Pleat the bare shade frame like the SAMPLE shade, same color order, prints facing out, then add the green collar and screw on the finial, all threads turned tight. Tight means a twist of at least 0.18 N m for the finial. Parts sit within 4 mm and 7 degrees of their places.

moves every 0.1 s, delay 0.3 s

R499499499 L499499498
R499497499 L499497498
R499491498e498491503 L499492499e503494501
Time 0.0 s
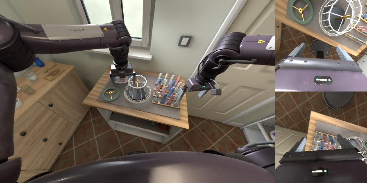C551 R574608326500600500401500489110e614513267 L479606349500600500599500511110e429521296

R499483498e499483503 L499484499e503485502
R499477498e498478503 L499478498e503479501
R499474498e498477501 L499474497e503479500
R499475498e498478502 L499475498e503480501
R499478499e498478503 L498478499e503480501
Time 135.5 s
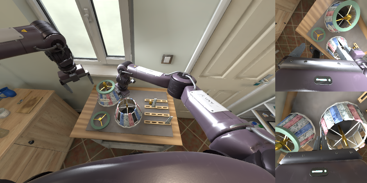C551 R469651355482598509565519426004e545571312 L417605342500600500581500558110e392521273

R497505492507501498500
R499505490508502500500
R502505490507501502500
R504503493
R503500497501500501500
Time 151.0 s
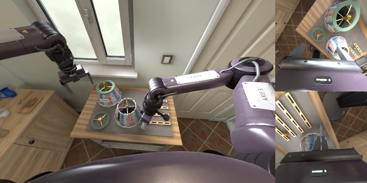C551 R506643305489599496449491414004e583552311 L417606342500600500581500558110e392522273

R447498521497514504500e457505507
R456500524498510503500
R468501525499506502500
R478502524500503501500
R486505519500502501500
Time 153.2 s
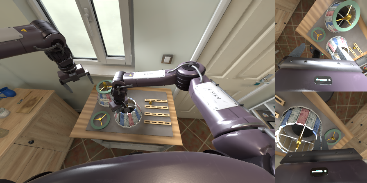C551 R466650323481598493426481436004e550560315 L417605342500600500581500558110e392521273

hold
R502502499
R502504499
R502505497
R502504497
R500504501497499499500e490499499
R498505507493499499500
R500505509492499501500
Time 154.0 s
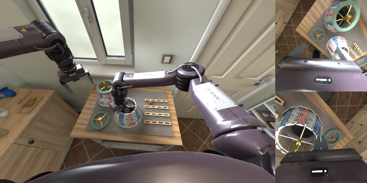C551 R467652322481598493426481436004e550561315 L417605342500600500581500558110e392521273

R503505507494499503500
R504503504
R504501500499500501500
hold
hold
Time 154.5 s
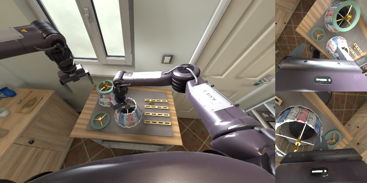C551 R466655326479596482427473437004e547563314 L418605342500600500581500558110e393521273

hold
hold
R501499499500500500516
hold
hold
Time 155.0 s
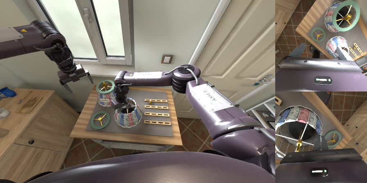C551 R467655326479596482428472437004e547563315 L417605342500600500581500558110e392521273

hold
hold
hold
R502495500
R504488501
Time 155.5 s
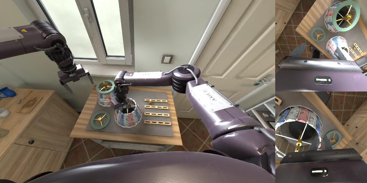C551 R466655326479596482428472437020e547563314 L417605342500600500581500558110e392521273

R499482504501496501500
R486481507504489502500
R477485507507479503500
R474493504509470504500
R476499502510466505500e469488492
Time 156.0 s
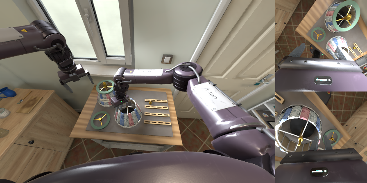C551 R464649328479596483433473431020e545559315 L417605342500600500581500558110e392521273

R481502501511467505500
R487502500509473504525
R493501499506481503500
R497501499504489502500
hold
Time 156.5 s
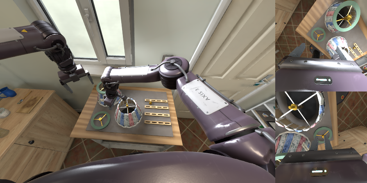C551 R452648330480597488485485402020e532553312 L418606342500600500581500558110e393521273

R501499498500499500500
R501499498
hold
hold
hold
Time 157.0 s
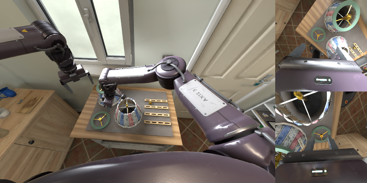C551 R451649330480597489495488401045e530553311 L418606342500600500581500558110e392521273

hold
R504499499 B500501501
R507499499 B501503502
R509499499500501500500 B502504504
R511499500 B502506505
R514499500500502500500 B502508507
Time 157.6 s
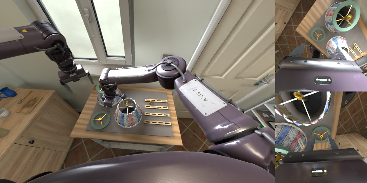C551 R452649330480597489495487401045e531553311 L417605342500600500581500558110e392521273

R517499500 B502510508
R520499499500502500500 B503511510
R522499499501502500500 B504512511
R524500500500502500500e519495505 B504512511
R526500500500502500500e521496503 B504513512
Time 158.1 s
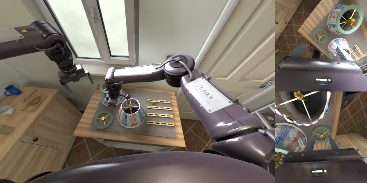C551 R460649331480597489492487401045e539552314 L417606342500600500581500558110e392521273

R527499499500503500500e523498503 B504514513
R527499498500503500500 B504515513
R527499499500502500500 B504516513
R527499498500502500500 B504516514
R526499498500503500500 B504515514
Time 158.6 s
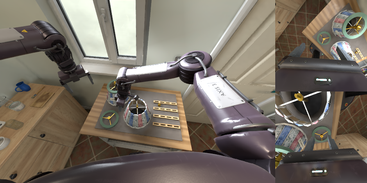C551 R473649331479597491487488402045e553550316 L417606342500600500581500558110e392522273

R526500498500503500500 B504514513
R527500498500502500500 B504514512
R525499498500502500500 B504513511
R522499498500502500500 B504512511
R520499498500502500500e514495497 B504511510
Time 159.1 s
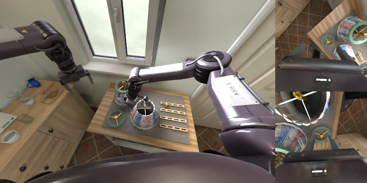C551 R487649331479597492482488402045e567550315 L417606342500600500581500558110e392522273

R518500498500502500500e512497497 B503510509
R515500497e509500497 B502509507
R513499497500501500500 B502507506
R510499498500501500500 B502505505
R507499499 B501503503
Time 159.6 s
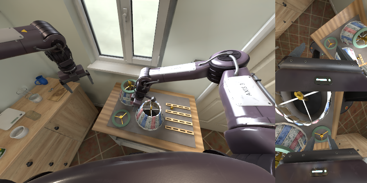C551 R497649330478597493479488403045e576548313 L417606342500600500581500558110e392521272

R505500499
hold
hold
hold
hold
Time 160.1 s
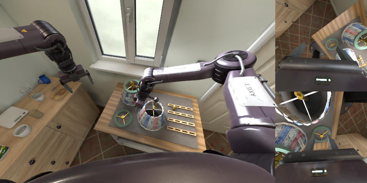C551 R500649330478597493478488403045e579548312 L417606342500600500581500558110e392521273

R497500499502495500500
R493501499503488500500
R489503500506480501500
R487505500508473501500
R486506500510468501500
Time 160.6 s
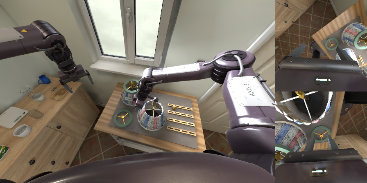C551 R498649330479598493487490401045e576548313 L417605342500600500581500558110e392521273

R485506500511465500500e474493504
R485507500511464500500e473491503
R484508500511464500500e472493502
R485509499510464499500
R486509498510464499500
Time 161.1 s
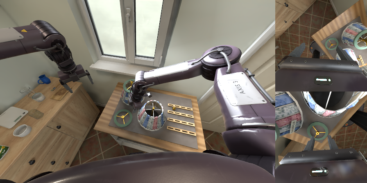C551 R490652330481598499546508412045e565544315 L417605342500600500581500558110e392521273

R487511498510464498500
R488511498510464498500
R487511498510464498500e477504499
R488512497510464497500e483512500
R490513497510464496500e482513499
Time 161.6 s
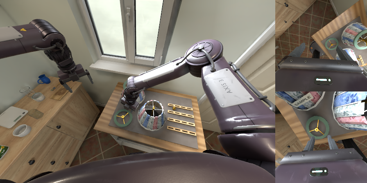C551 R481658330483598504592518465045e551542315 L417605342500600500581500558110e392521273

R490515497510464496500e485518499
R490517498510464495500e489526500
R490519498509464495500e492530499 Le503500504
R491524499508468495500e491532497
R492528500506474496500e489531495
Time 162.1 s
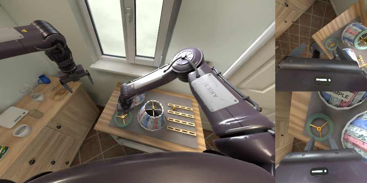C551 R475667329485598512593510535045e543551315 L417605342500600500581500558110e392521273

R494527501504484498500e491529494
R497522502502494499500e495526494
R499517501501498500500e497521495
R500511501e498516496
R500505500
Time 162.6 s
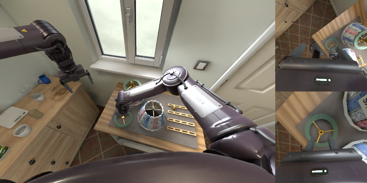C551 R470681330486598515573500569045e539567312 L418606342500600500581500558110e392521273

hold
hold
hold
R501504501
R500510502e496512496
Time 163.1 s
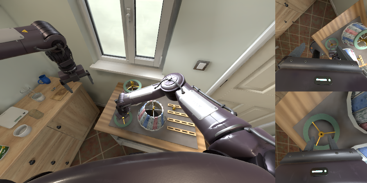C551 R470685331486598515572500569045e539571311 L417606342500600500581500558110e392521273

R499516502e496520493
R498518502500501500500e494520491
R499514502e493516492
R499510501500500500460e495512493
R500505500500500500460
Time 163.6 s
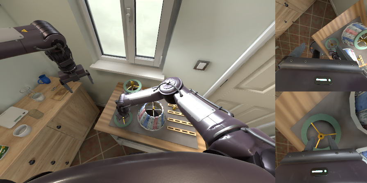C551 R469691332486598515573500569045e537577309 L417605342500600500581500558110e392521273

R501501498500500501460
R502498499501500501460
R502498500501500500471
hold
hold
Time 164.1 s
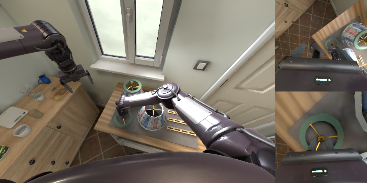C551 R469694332485598515573500569023e537580308 L418606342500600500581500558110e392521273

hold
R501496499
R501489499
R502480499
R502465499
R501450499
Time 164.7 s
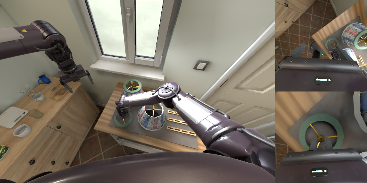C551 R468692333486598516573500569023e537579308 L418606342500600500581500558110e392521273

R501440499
R503436498499501500500
R508435499499507500500
R515436499500514500500
R528441499500523499500e522470504
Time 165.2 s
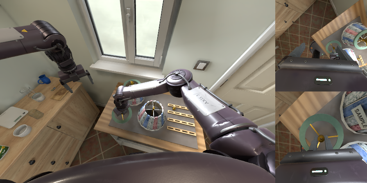C551 R469665332485598515573500568023e545564314 L418606342500600500581500558110e392521273

R541449499499530499500e528472502 Le503501504
R553463499499533500500e533469499
R563477499500534500500e536466495
R568489499500534500500e539469491
R569496498499533500500e541485489
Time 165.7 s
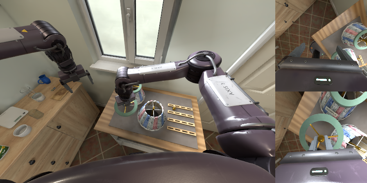C551 R486637333494598520595500530023e561547316 L418606342500600500581500558110e392522273

R566499498499527500500e543490486
R561502499500520499500e540489484
R547508499500512499500e531496487
R532514499
R517517499500501500500
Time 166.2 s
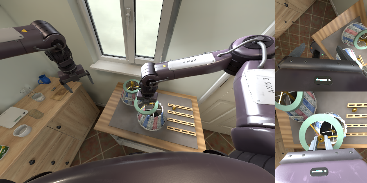C551 R521634332505598520597500476023e584535308 L417605342500600500581500558110e392521273

R506515499e503514501
R501508499e500511502
hold
hold
R500499498500500500500
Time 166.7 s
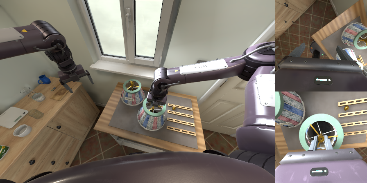C551 R530641333506598520596500472023e591540306 L417606342500600500581500558110e392521273

hold
hold
hold
hold
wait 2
R500499498
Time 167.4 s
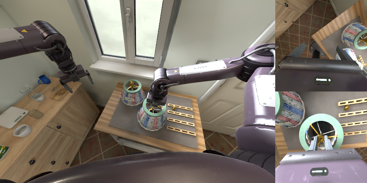C551 R530641333506598520596500472023e591540306 L417606342500600500581500558110e392521273

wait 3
R500500498
R500501498500501500500
R500503498
R501507498
R501510499
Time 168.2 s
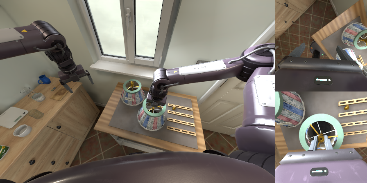C551 R530642332506598520596500471023e590541307 L417606342500600500581500558110e392521273

R500512499
R500512498
R500511498
R500508498
R500505498
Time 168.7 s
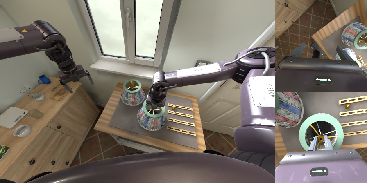C551 R530648332506598520596500471023e589544307 L417606342500600500581500558110e392521273

R500502498
hold
hold
R500500498500500500522
hold
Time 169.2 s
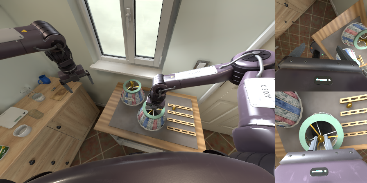C551 R530651332506598520596500471023e589546308 L417606342500600500581500558110e392521273

hold
hold
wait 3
R501499500
R501495499
R501488497
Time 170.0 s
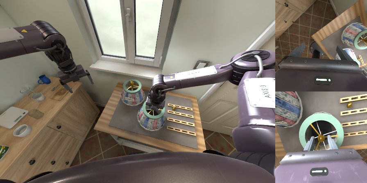C551 R530651332506598520596500471045e589546308 L417606342500600500581500558110e392521273

R506483498
R516482502
R531487509498500500500
R544494516497499501500e530494479
R552498521496499501500e532497476
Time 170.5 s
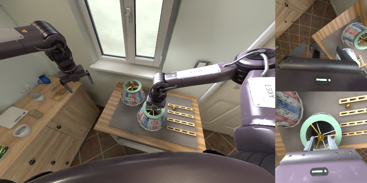C551 R532645332506598520596500471045e593543305 L417606342500600500581500558110e392521273

R555500522495499501500e527502478
R555503521494499502500e522506481
R553507521495500502500e516512486
R549517520495499501500e507514495
R544530517494499501500
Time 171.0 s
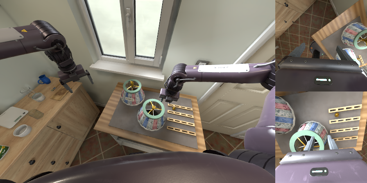C551 R557643342504599513596500473045e609542293 L417605342500600500581500558110e391521273

R536540514495499501500
R527548511496499501500
R518551507
R511551503499500500500
R506544501
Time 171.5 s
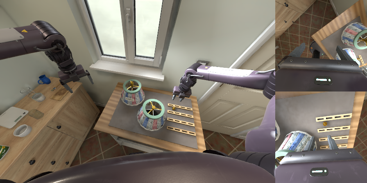C551 R581659353501600502597500474045e608552295 L417606342500600500581500558110e391521273

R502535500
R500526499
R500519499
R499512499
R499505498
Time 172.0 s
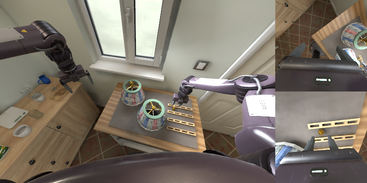C551 R586683354500600499597500474045e600565300 L417606342500600500581500558110e391521273

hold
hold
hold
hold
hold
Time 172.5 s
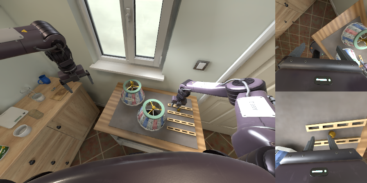C551 R586688354500600500597500474045e599567300 L417606342500600500581500558110e391521273

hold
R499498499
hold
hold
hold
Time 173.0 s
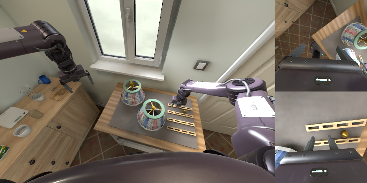C551 R586688354500600500597500474045e599567300 L417606342500600500581500558110e391521273

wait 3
R506496496
R515492493
R529493489
R540496486
R540499485e515503486
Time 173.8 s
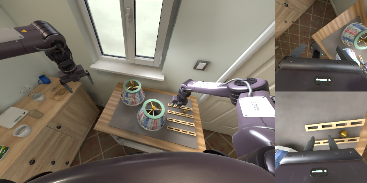C551 R589687353500600500597500474045e602565299 L417606342500600500581500558110e392521273

R533501487
R522504491
R513506495
R505503497
R501500498
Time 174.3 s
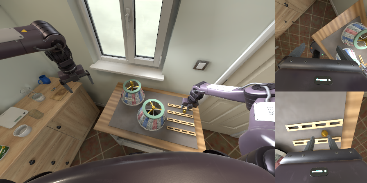C551 R607687348500600500597500474045e609565292 L417605342500600500581500558110e391521273

hold
hold
hold
hold
hold
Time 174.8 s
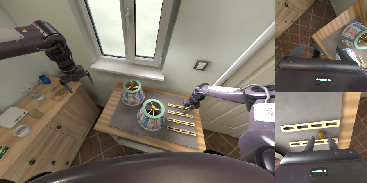C551 R609688347500600500597500474045e609566291 L417606342500600500581500558110e391521273

R499504499
R498511499
R498516499
R499517499
R500515499
R500511499500499500460
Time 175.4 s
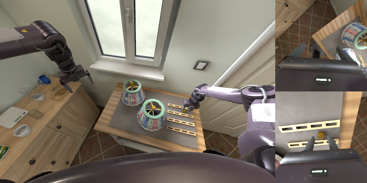C551 R609692347500600500597500474045e607569293 L417605342500600500581500558110e391521273

R499505499500499500460
R499500498501500500460
hold
R500498499500500500500
R500498499500500500467
